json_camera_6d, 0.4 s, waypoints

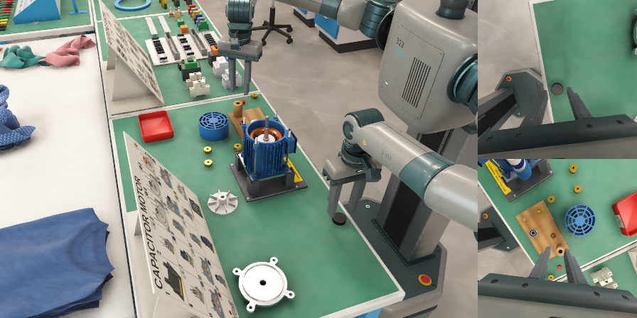R 3 -228 1283, 0 76 66, -95 -21 24, 35. L 263 126 1003, -1 75 66, -95 21 -24, 50. Base. Camera 1621, 0 -75 -66
{"right": {"position": [0.003, -0.228, 1.283], "rotation": [-0.326, 0.619, -0.715, -0.946, -0.214, 0.245], "gripper": 0.035}, "left": {"position": [0.263, 0.126, 1.003], "rotation": [0.318, 0.626, -0.712, -0.948, 0.205, -0.243], "gripper": 0.050}, "base": [0.000, 0.000, 0.000]}

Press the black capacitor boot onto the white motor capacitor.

{"right": {"position": [0.003, -0.228, 1.283], "rotation": [-0.325, 0.619, -0.715, -0.946, -0.214, 0.245], "gripper": 0.035}, "left": {"position": [0.263, 0.149, 1.025], "rotation": [0.318, 0.626, -0.712, -0.948, 0.205, -0.243], "gripper": 0.050}, "base": [0.000, 0.000, 0.000]}
